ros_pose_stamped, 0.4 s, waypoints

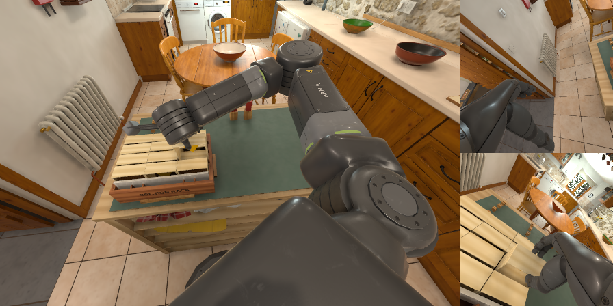R 438 -173 217, 13 -8 -99, 85 -50 15, 41, tips 15 19 124, 24 75 125, 6 75 125, -10 40 59, -20 38 56. L 459 430 530, 0 -1 -100, -100 0 0, 96, tips 15 12 123, 21 -106 124, 4 -106 125, -13 -107 122, -28 -104 102. Base. Head -38 50. Camera 54 -46 604, 50 -39 -77, -61 -79 0
right_pose: {position: {x: 0.4378, y: -0.1726, z: 0.2166}, orientation: {x: 0.866, y: 0.494, z: 0.035, w: 0.067}}
right_gripper: {position: 0.0410}
right_thumb: {thumb_x: 0.0149, thumb_y: 0.0188, thumb_z: 0.1243}
right_index: {index_x: 0.0241, index_y: 0.0746, index_z: 0.1250}
right_middle: {middle_x: 0.0062, middle_y: 0.0750, middle_z: 0.1248}
right_ring: {ring_x: -0.0096, ring_y: 0.0400, ring_z: 0.0592}
right_little: {little_x: -0.0204, little_y: 0.0381, little_z: 0.0560}
left_pose: {position: {x: 0.4588, y: 0.4296, z: 0.5301}, orientation: {x: 0.707, y: -0.707, z: 0.001, w: 0.003}}
left_gripper: {position: 0.0960}
left_thumb: {thumb_x: 0.0150, thumb_y: 0.0120, thumb_z: 0.1231}
left_index: {index_x: 0.0211, index_y: -0.1057, index_z: 0.1242}
left_middle: {middle_x: 0.0040, middle_y: -0.1062, middle_z: 0.1253}
left_ring: {ring_x: -0.0126, ring_y: -0.1069, ring_z: 0.1215}
left_little: {little_x: -0.0281, little_y: -0.1044, little_z: 0.1022}
base: {forward: 0.0000, left: 0.0000, turn_left: 0.000}
head: {pan: -0.659, tilt: 0.876}

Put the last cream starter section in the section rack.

right_pose: {position: {x: 0.4380, y: -0.1723, z: 0.2118}, orientation: {x: 0.866, y: 0.494, z: 0.035, w: 0.067}}
right_gripper: {position: 0.0267}
right_thumb: {thumb_x: 0.0163, thumb_y: 0.0354, thumb_z: 0.1211}
right_index: {index_x: 0.0233, index_y: 0.0658, index_z: 0.1234}
right_middle: {middle_x: 0.0064, middle_y: 0.0669, middle_z: 0.1229}
right_ring: {ring_x: -0.0098, ring_y: 0.0401, ring_z: 0.0586}
right_little: {little_x: -0.0197, little_y: 0.0380, little_z: 0.0564}
left_pose: {position: {x: 0.4590, y: 0.4302, z: 0.5299}, orientation: {x: 0.708, y: -0.707, z: 0.000, w: 0.001}}
base: {forward: 0.0001, left: 0.0000, turn_left: 0.000}
head: {pan: -0.662, tilt: 0.875}
